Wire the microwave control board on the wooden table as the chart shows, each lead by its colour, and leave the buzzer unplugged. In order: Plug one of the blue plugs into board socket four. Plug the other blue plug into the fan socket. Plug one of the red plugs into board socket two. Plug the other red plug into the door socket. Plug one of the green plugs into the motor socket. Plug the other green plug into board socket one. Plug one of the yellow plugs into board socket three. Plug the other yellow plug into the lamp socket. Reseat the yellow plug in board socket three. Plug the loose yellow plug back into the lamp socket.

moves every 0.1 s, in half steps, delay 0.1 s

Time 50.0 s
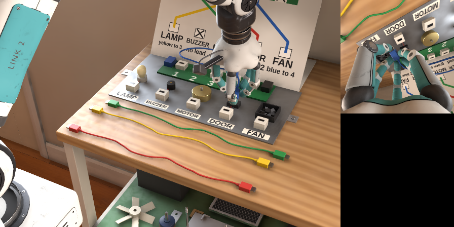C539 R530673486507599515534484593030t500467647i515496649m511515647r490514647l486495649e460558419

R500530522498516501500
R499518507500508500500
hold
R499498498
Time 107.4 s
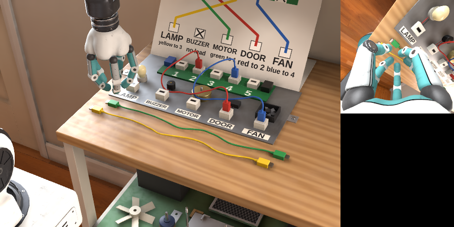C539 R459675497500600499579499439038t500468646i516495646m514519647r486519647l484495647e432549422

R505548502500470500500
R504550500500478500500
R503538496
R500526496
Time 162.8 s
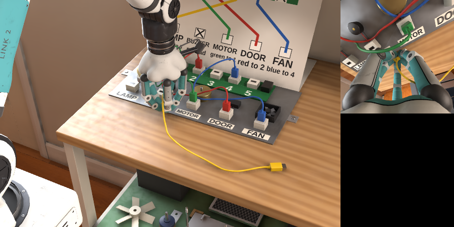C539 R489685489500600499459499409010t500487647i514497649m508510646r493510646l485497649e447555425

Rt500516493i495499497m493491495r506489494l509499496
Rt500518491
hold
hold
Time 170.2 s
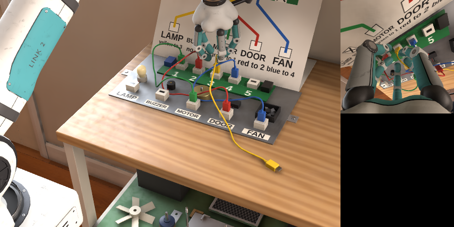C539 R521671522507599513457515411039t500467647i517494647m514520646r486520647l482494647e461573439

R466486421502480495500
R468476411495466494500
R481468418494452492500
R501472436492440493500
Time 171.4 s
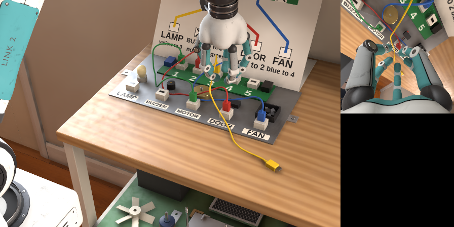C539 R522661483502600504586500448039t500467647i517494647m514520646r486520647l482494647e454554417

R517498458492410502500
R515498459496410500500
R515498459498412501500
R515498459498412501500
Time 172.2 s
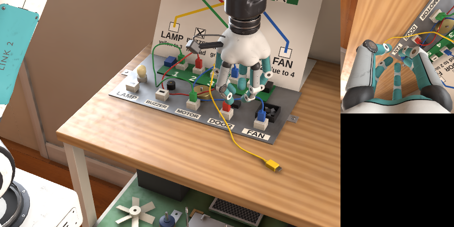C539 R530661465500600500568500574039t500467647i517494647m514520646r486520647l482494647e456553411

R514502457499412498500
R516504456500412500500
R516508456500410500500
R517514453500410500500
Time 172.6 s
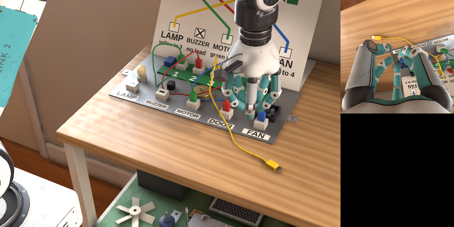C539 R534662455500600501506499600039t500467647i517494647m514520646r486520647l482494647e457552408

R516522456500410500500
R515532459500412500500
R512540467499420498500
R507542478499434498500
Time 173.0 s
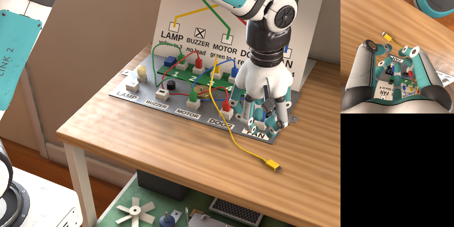C539 R537669446499600501442499582039t500467647i517494647m514520646r486520647l482494647e460553405

R501534488500456500500
R498516496500480500500
R499502498
hold
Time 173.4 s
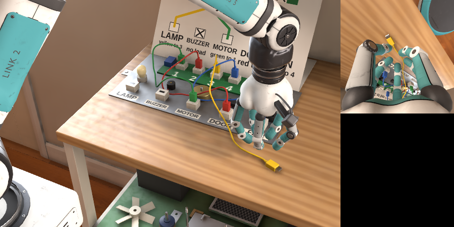C539 R538675445499600500422499563039t500467647i517494647m514520646r486520647l482494647e463555406

hold
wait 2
R496498500
hold
hold
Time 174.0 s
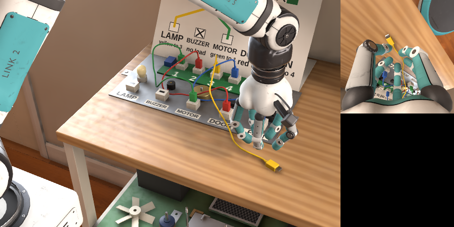C539 R538675445500600500422500563039t500467647i517494647m514520646r486520647l482494647e463555406

hold
Ri498501500l502501500
hold
hold
Ri499500500
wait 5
R507510496500508500500
R515524495500518500500
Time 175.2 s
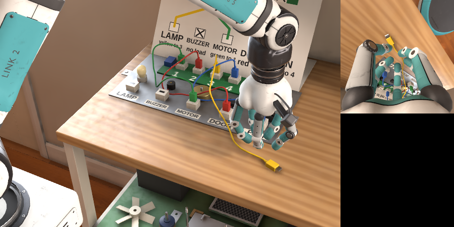C539 R538675445500600500423500563039t500467646i516495647m514520646r486520647l484495647e463555406

R520530495500520500500
R517528494500518500500
R509530495501512497500
R503532496
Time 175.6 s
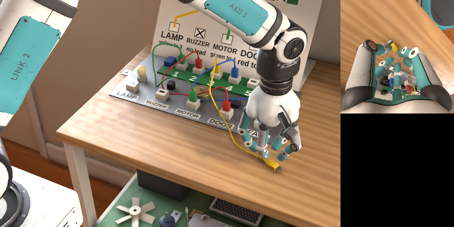C539 R542682444499600500432500574039t500467646i516495647m514520646r486520647l484495647e468558407

R499526498
R497518499500500500500
R497512499
R499510498
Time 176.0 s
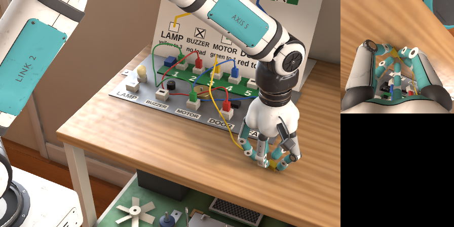C539 R542687444500600500433500574039t500467646i516495647m514520646r486520647l484495647e471561408

R501508497
R499508498t500501500
hold
Rt500502500
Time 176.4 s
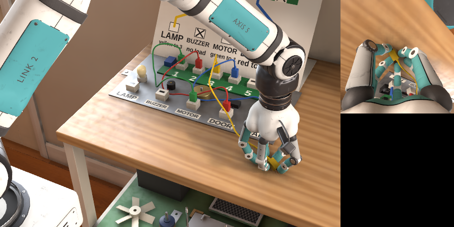C539 R542689443500600500433500574038t500467646i516495647m514520646r486520647l484495647e472561409

Rt500502500r499500499
Rt500503500
Rm499498500r500498499
Rt500501500i496501500m498497501r502496501l504501500
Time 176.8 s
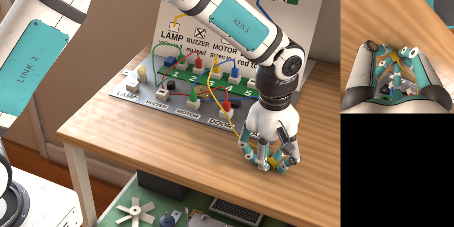C539 R542689443500600500433500574037t500469646i516495647m514520646r486520646l484495647e472561409

Rr503497501
Rt500498499m497496500r503497500
Rt500497499i496501499r502497499l504501499
Rt500496499i496501499l504501499
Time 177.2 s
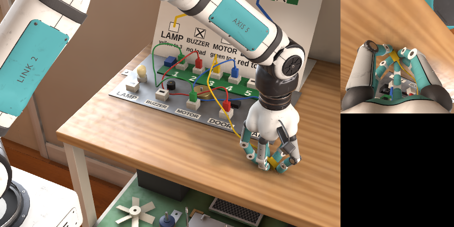C539 R542689443500600500433500574032t500468646i514495648m512517647r488516647l485495648e472561409

Rt500498500i496501500l504501500
Rt500500501
hold
Rt500501501i497501499l506502498
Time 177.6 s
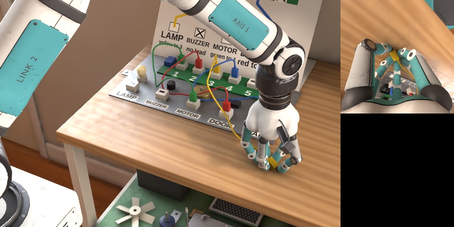C539 R542689443500600500433500574031t500466647i514495649m511515647r489515646l486495649e472561409

Rt500501500
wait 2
R497478499501506502500
R496452500501516502500
R497426504502528499500
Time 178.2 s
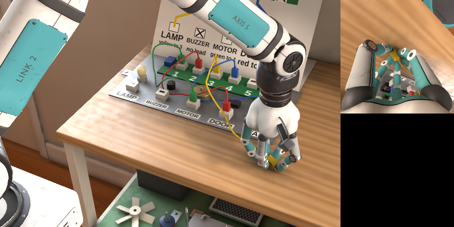C539 R542686444500600500436500577031t500467646i515496649m511515647r489515646l487497649e471561408

R493416508500538500500l505500498
R488414517501546502500
R481418530503550501500
R472432546503554501500
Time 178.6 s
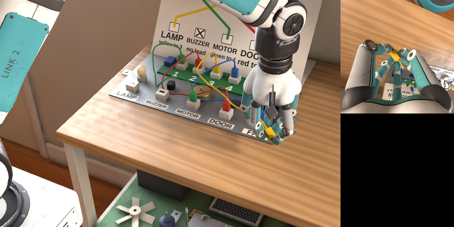C539 R540668447500600501462499593031t500467646i515496650m511515647r489515646l487496649e463555406

R465448558503558501500
R458464568503562501500
R456476572503564501500
R454486573503566501500
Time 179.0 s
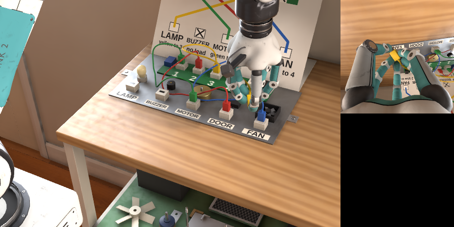C539 R532658460501600503507497600031t500467646i515496650m511515647r489515646l487496649e456551407

R452494574504568500500
R450500574504568500500
R450504574506568499500
R448506571509570495500
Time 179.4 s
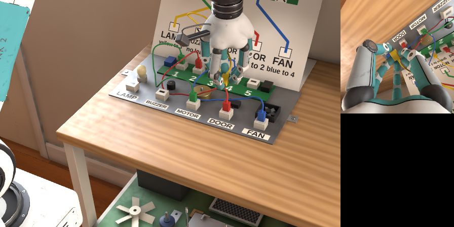C539 R522657477503600504555495583031t500467646i515496650m511515647r489515646l487496649e452551412

R444506566513570495500
R438504563513568495500
R432504557511568499500
R427504550507566501500
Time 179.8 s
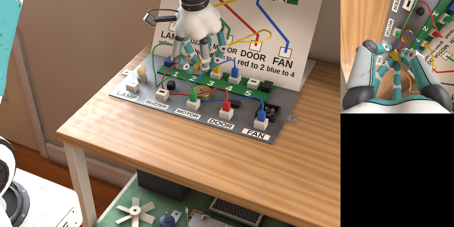C539 R509659492510599509589487543031t500467646i515496650m511515647r489515646l487496649e446550416

R423504543505564502500
R421506540504562503500
R421512540504560503500
R426526535502556504500
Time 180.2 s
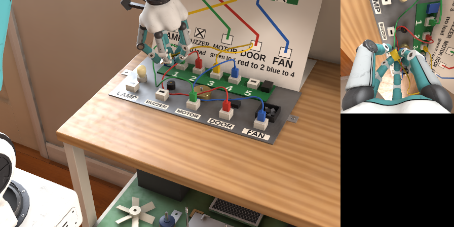C539 R491660502513599506599487496031t500467646i515496650m511515647r489515646l487496649e440550419

R434540529499550503500
R454554521494544505500
R474562511490536507500
R491556505494526505500
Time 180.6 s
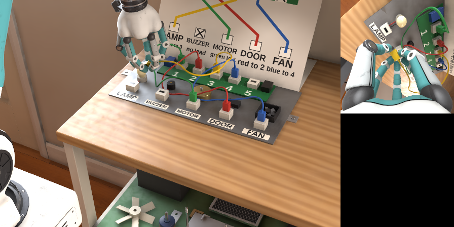C539 R479671508511599498591489461031t500467646i515496650m511515647r489515646l487496649e438554428

R497544499496516502500
R500522496
hold
hold
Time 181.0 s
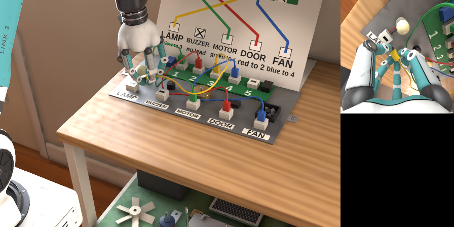C539 R478679508510599494587489452031t500467646i515496650m511515647r489515646l487496649e440559434

R502498499
Rt500498500m499498500r502498500
Rt500480501
Rt500474503l506501498
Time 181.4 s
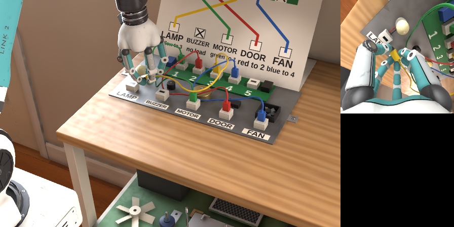C539 R478679509510599494587489452032t500463647i515496650m510514647r490514646l487496649e440559434

Rt500474502i497501499
Rt500475499
hold
Rl505501498
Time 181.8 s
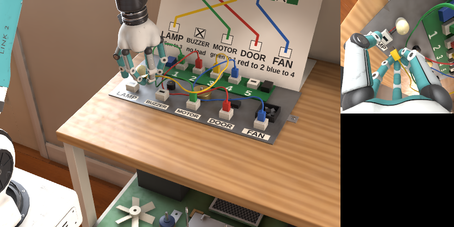C539 R478679509510599494587489452052t500430648i516497650m510513647r491513646l488497649e440559434

hold
hold
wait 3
R503498496
hold
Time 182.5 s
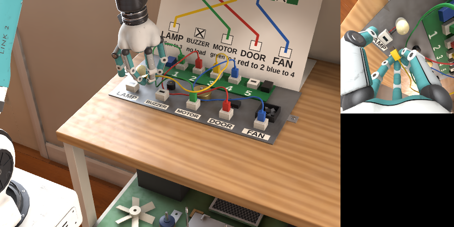C539 R478679509510599494587489452054t500427647i516497650m510513647r491513646l488497649e440559434

hold
R500500496
R500514496
R500526496
R500524496
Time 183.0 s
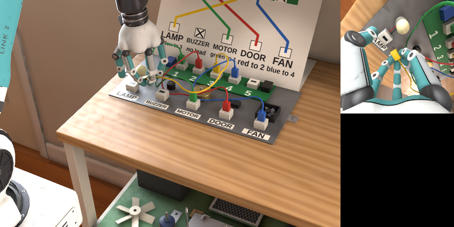C539 R478680508510599494587489452054t500427647i516497650m510513647r491513646l488497649e440559435

R501514497
R497506499
R494500501
R492494502502500504500
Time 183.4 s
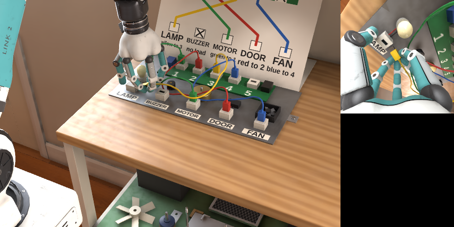C539 R478684508510599494587489452054t500427647i516497650m510513647r491513646l488497649e441560436

R495490503503500505500
R496490502504500504500
R494490501504500504500
R494490501503500505500
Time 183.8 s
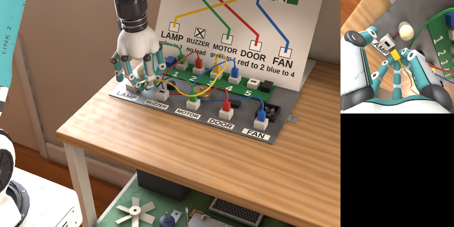C539 R476683509507600496587492452054t500427647i516497650m510513647r491513646l488497649e441560436

R494492501503500505500
R496492500503500505500
R494492501504500507500
R495492503503500505500
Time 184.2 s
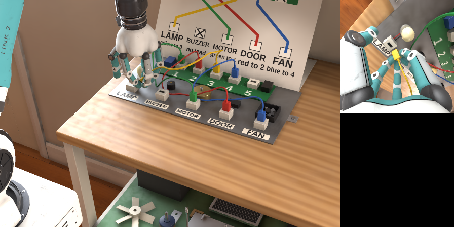C539 R474681510502600498588497452054t500427647i517497650m510513647r491513646l488497649e441559434

R493494504502500504500
R492494502
R492494502
R492496502
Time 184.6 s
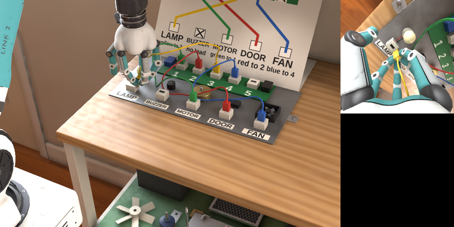C539 R473681511500600499588499452054t500427647i517497650m510513647r491513646l488497649e441559434

R492498502
R496502500
R499506498
R501506497
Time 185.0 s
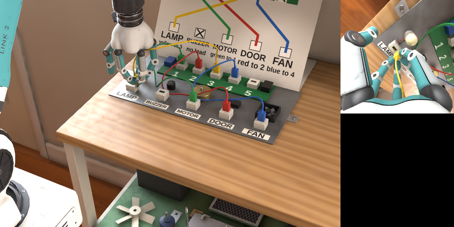C539 R471681512500600499588499452054t500427647i517497650m510513647r491513646l488497649e440559435

hold
hold
Rt500515500
Rt500526501l505501498
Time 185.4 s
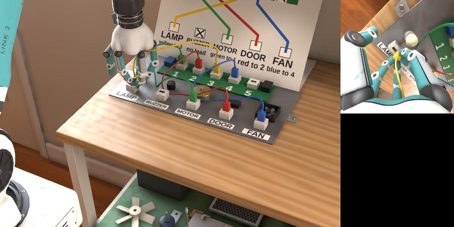C539 R471681512500600499588500452054t500427647i516497650m510513647r491513646l488497649e440559435

Rt500518503i496500499
Rt500514503l506501498
Rt500514502
Rt500517500i496500499
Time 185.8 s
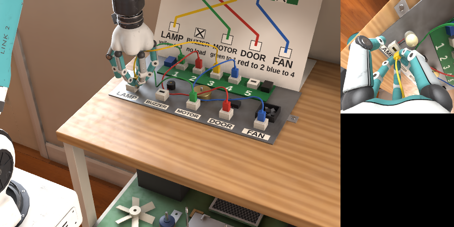C539 R471681512500600499588500452040t500449650i517498650m510513647r491513646l488498649e440559435

Rt500519499
Rt500519497
hold
hold
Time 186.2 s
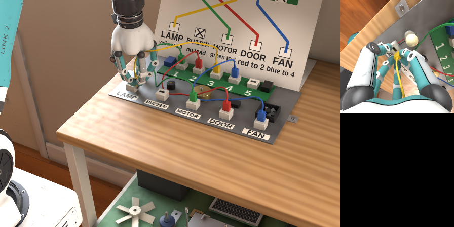C539 R471681512500600499588500452025t500471649i517498651m510513647r491513646l489498650e440559435

hold
Rt500510500i493499497m496495500r504494500l498497500
Rt500513498i492497496m494493497r505493498l495494501
Rt500514497m494492497r506492497l495493501
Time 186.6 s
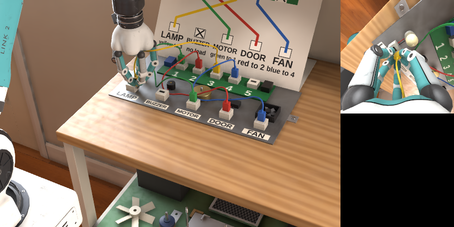C539 R471681512500600499588500452015t500482648i516497650m509512647r492511647l487497650e440559435

Rt500517493m493490494r507491494l496492500
R501498497t500518492m493490494r508490493l501498499
Rt500519491m493490493l506504496
Rt500520490i495499498r507489493l507506497
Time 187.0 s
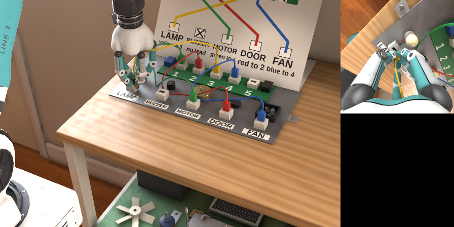C539 R471682512500600499588500452008t500488648i514497649m506509647r493509647l483490650e440559435

hold
Rl508507496
Rm493488492l511508494
Rr507487492
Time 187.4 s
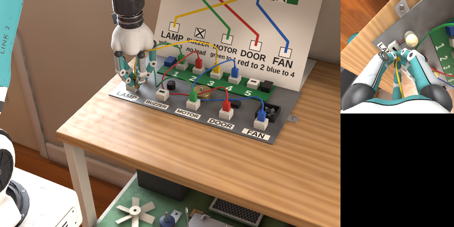C539 R471681512500600499588500452008t500490648i514497649m506511647r494511647l486494649e440559435

Rl510505495
R501498497l509503496
R503492496t500517490l509502496
R504482496
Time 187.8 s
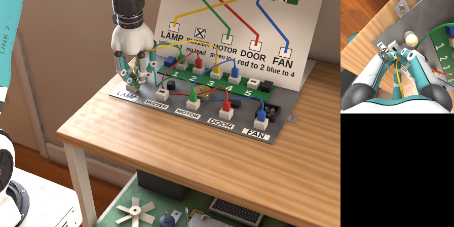C539 R471681512500600499588500452008t500490648i514497649m507511647r494511647l486497649e440559435

R503474496500490500500
R499472498500478500500
R496480500500460500500
R496488502500442500500
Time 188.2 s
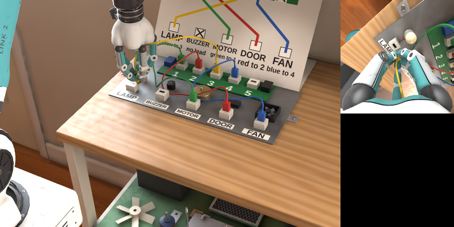C539 R472677511500600499591500459008t500490648i514497649m507511647r494511647l486496649e439558433

R496492502501430502500
R496494500501426502500
R494496501500422500500
R494496501500420500500
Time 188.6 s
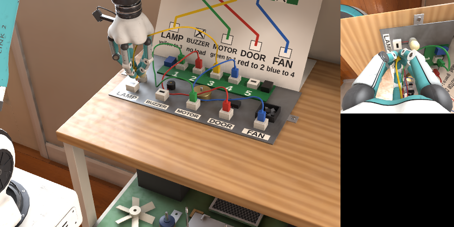C539 R471675512500600500600500508008t500490648i514497649m507511647r494511647l486496649e439557433

R495500503500422500500
R495502503500424500500
R494502501500432500500
R496502500501444502500
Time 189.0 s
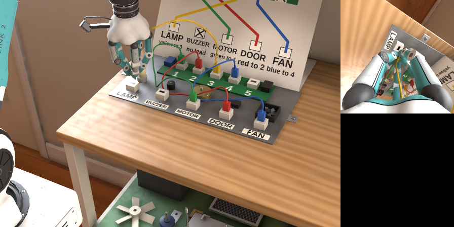C539 R469676513500600500577500563008t500490648i514497649m507511647r494511647l486496649e438557433

R497502499501456502500
R499502498500468500500
R499500498500482500500
hold
